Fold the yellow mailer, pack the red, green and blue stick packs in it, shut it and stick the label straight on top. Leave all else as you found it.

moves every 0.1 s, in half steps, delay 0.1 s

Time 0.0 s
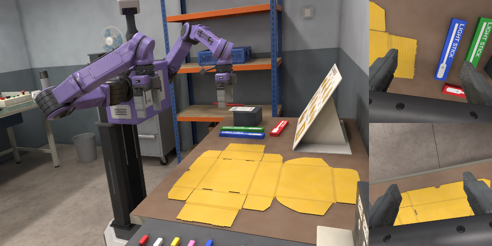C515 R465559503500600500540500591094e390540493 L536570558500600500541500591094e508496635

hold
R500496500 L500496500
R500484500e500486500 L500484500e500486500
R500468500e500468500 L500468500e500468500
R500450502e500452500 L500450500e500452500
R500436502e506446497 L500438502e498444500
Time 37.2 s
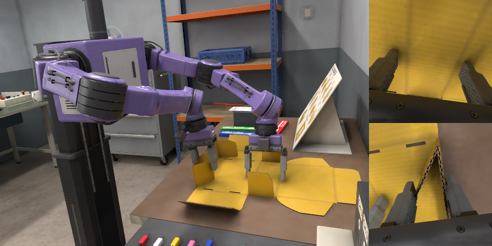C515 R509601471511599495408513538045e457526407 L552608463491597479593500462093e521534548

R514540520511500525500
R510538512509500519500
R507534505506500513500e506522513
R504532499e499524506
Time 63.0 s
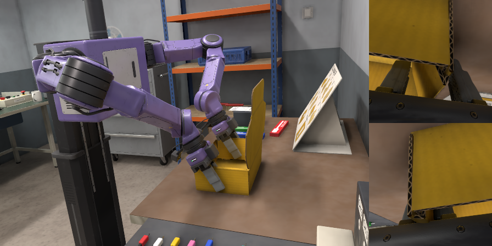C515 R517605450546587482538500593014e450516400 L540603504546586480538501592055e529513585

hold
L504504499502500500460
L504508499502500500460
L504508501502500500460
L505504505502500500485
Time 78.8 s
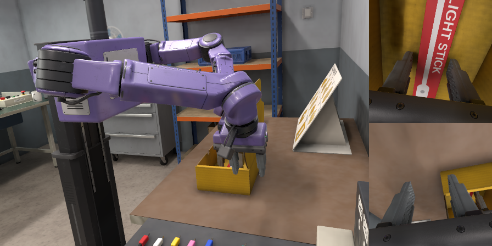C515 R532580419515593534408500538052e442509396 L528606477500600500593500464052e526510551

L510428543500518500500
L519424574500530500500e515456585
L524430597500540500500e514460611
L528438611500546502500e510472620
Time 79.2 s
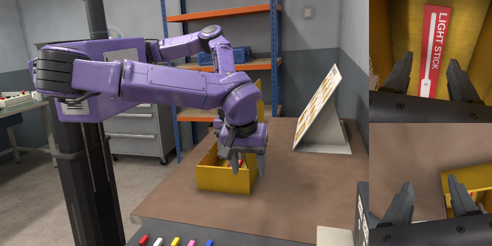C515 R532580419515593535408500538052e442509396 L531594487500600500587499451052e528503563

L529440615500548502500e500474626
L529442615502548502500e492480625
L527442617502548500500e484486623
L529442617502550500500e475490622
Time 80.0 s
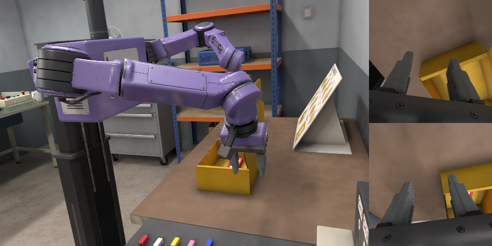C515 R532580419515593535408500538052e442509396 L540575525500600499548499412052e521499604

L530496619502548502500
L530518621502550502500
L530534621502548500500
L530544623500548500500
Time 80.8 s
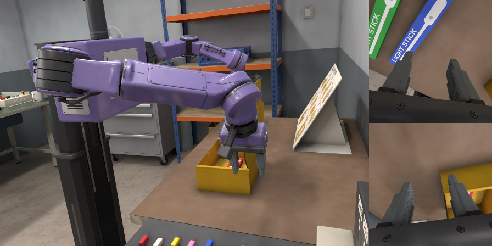C515 R532580419515593534408500538052e442509396 L550584564500600500494500400052e502511631

L529546617500548500500
L525542605500544500500
L522534586500536500500
L515522558502524500500
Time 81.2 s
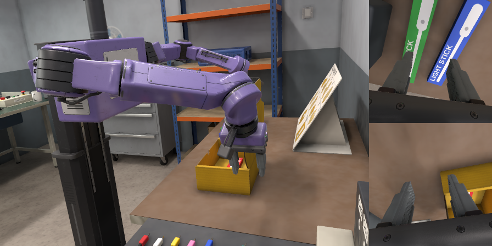C515 R532580420515593534408500538052e442509396 L555591582499600499469499405052e494515636

L508512531
hold
hold
L500500500
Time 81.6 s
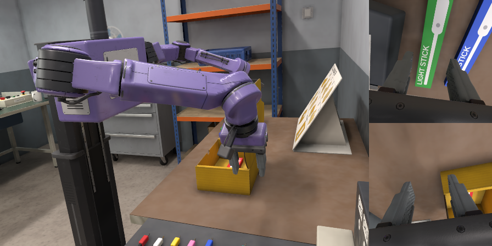C515 R532580419515593534408500538052e442509396 L556593586500600500464500407052e493516637

hold
L500502500
L502520500
L502542500
L504564499
L504572499
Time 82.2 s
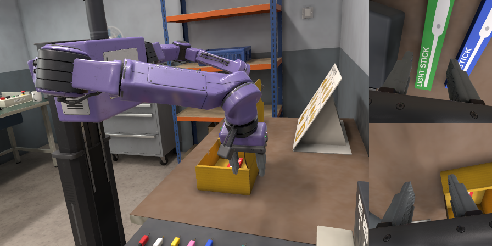C515 R532580419515593534408500538052e442509396 L556597586499600500464500407052e495515636

L502566500
L500552500
L498530500
L500514500
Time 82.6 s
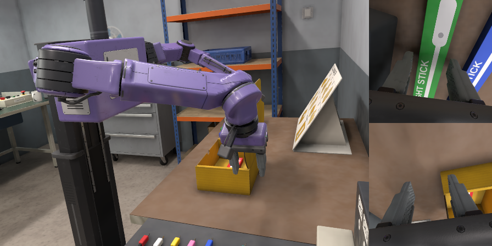C515 R532580419515593534408500538052e442509396 L557607586499600500464500407052e499515633

hold
hold
hold
hold
hold
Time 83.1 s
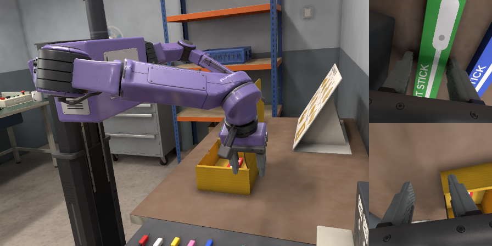C515 R532580419515593534408500538052e442509396 L557608586499600500464500407052e499515633

L498498500
hold
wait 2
L500500498500500500483
hold
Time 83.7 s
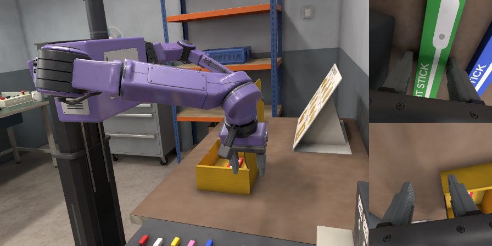C515 R532580419515593534408500538052e442509396 L556608586500600500464500407051e498515634

hold
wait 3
L500496500
L500478500
L499456496500498500500
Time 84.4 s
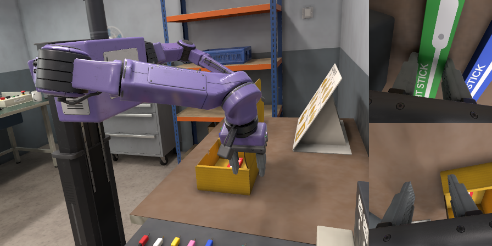C515 R532580419515593534408500538052e442509396 L556608586499600500464500407037e498515634

L493436473500488498500
L486424444500476498500
L479426416500464500500
L474432399500458502500e533486480
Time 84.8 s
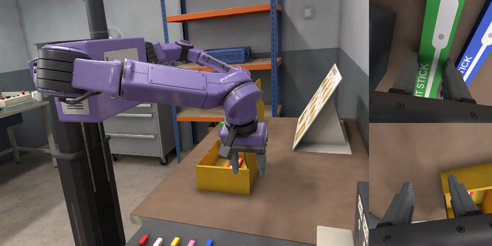C515 R532580420515593534408500538052e442509396 L555598581500600500472500404037e497514634

L472438391500454502500
L471440387500452500500
L470442388500452500500
L470442388500452500500
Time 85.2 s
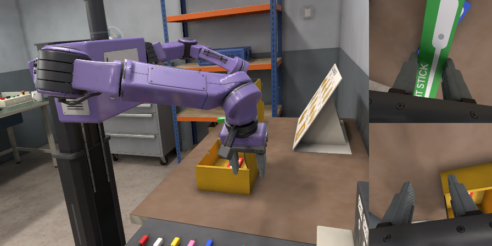C515 R532580419514593534408500538052e442510396 L551587563500600500498500400037e505510628

L470442390498452500500e554464439
L472442389498452500500e551458436
L470448388498452500500e550460430
L470456388500452500500e551456420
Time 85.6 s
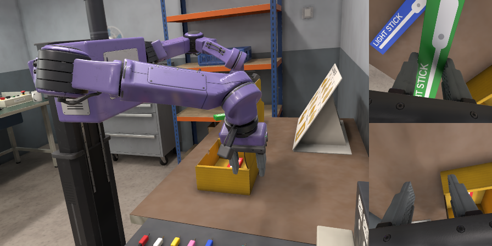C515 R532580419515593534408500538052e442509396 L546578545500600500525500403037e514503618

L469472384500452500500
L470486381500450500500
L470506379498450500500
L468518380498452500500e539480387
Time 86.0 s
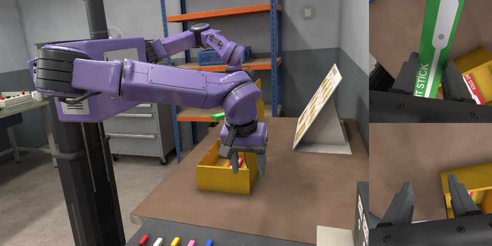C515 R532580419515593534408500538052e442509396 L540573525500600501551501414037e522496601

L468526380498452500500e532488384
L468528378498452500500e525494380
L470528377498452500500e516494375
L468528378498452500500e508498375
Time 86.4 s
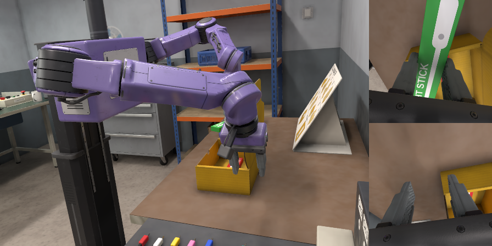C515 R532580419515593534408500538052e442509396 L535577505500600501573501432037e526494581

L470526379498452500500e500504376
L471526385498454498500e493508383
L474522403500462498500e490514400
L480518424498470498500e488510425
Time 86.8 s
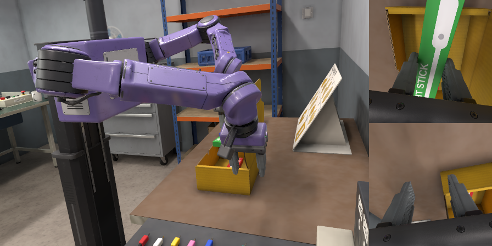C515 R532580419515593534408500538052e442509396 L530581485500600500589500454037e526495561

L490512455498482500500
hold
hold
hold
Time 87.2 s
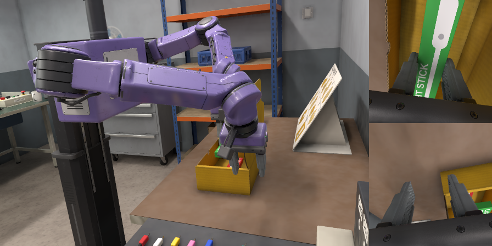C515 R532580419515593534408500538052e442509396 L528583477500600500593500463037e525496555

hold
hold
hold
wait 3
L502518500
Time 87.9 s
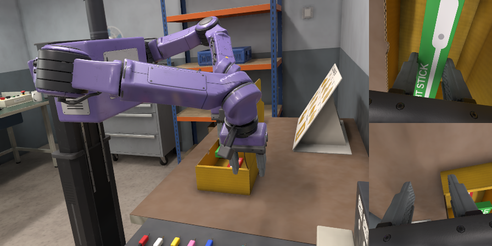C515 R532580419515593534408500538052e442509396 L528583478500600500593500463037e525496555

L502538500
L500566502
L500580502e505546485
L500578500e505550485
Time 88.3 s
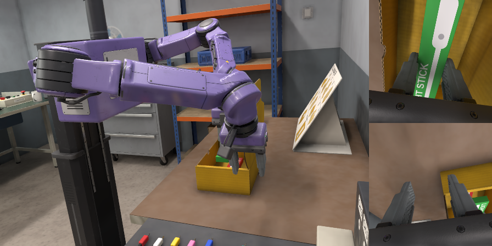C515 R532580419515593534408500538052e442509396 L528590478500600500593500463037e525501553

L500568500
L500550500
L498538500
L498522500
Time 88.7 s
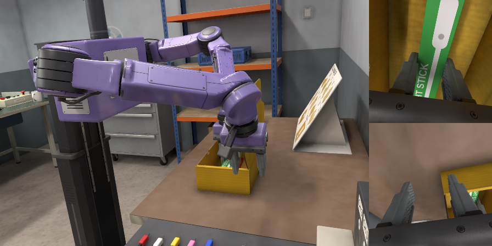C515 R532580419515593534408500538052e442509396 L528601478500600500593500463037e525507551

hold
hold
hold
L500500500500500500515
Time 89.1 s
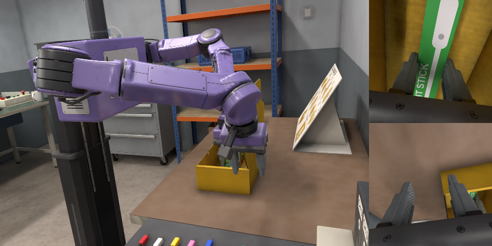C515 R532580419515593534408500538052e442509396 L528603478500600500593500463037e525508551

hold
hold
hold
L500496500
L500478502
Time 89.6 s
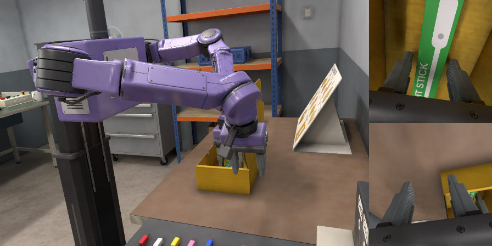C515 R532580419515593534408500538052e442509396 L528603477500600500593500463052e525508551

L501458506500498500500
L506438523500488500500
L511430547500478500500e505448552
L519432572500466500500e505444574
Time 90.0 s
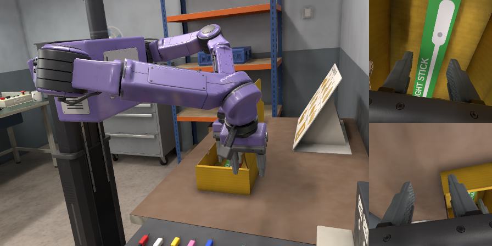C515 R532580419515593535408500538052e442509396 L529595480500600499595500468052e526501555

L522440587500460500500e504446587
L525446595502454502500e498448590
L526448597502454502500e493450595
L526450597502452502500e488456594
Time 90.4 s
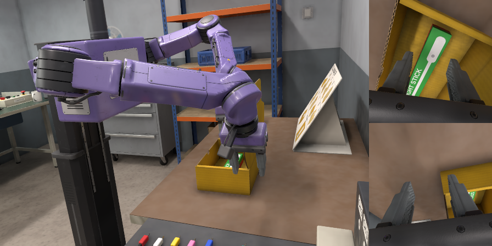C515 R532580419515593535408500538052e442509396 L533585495500600500600500492052e526492570

L524450597500454500500e483460595
L524450597500452500500e476462594
L524452599500454500500e472468592
L526462597502452502500e471478589
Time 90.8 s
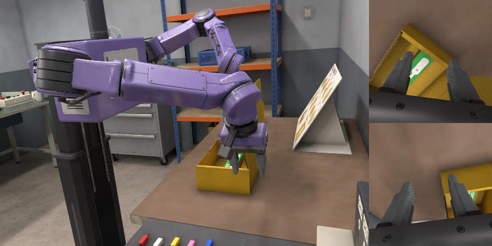C515 R532580419514593535408500538052e442509396 L537577511500600499598500519052e522486586

L526474599502454502500
L526494599502454502500
L526510599502454502500
L524528599502452502500e475518574
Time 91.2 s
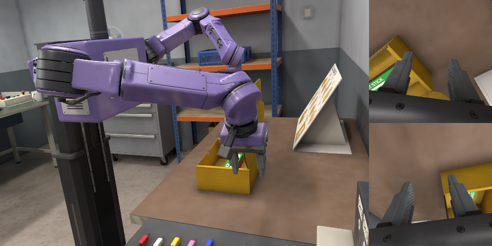C515 R532580419515593535408500538052e442509396 L541574527500600499590500544052e518484600

L526538599502452500500
L526546599500454500500
L526548599500454500500
L526548597500454500500e473536562
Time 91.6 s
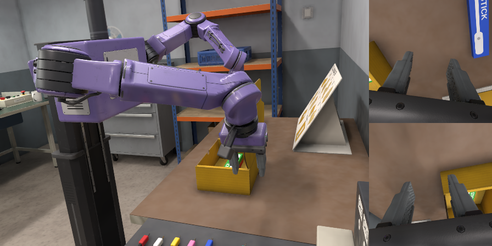C515 R532580419515593535408500538052e442509395 L546581544500600499575501567052e513489612

L524546597502454500500e470538560
L523546595502454500500
L523544591502458500500
L520538578502464500500
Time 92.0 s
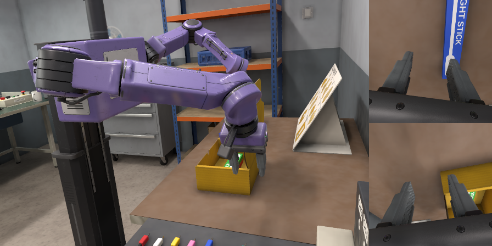C515 R532580419515593534408500538052e442509396 L550589560500600500554501584052e508495622

L515528560500472500500
L510516535
L505506515500492500500
L501502504
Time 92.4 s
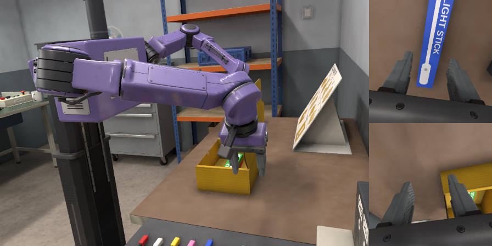C515 R532580419515593534408500538052e442509396 L552593568500600499544501590052e505498626

hold
hold
hold
L498520500
L496542501
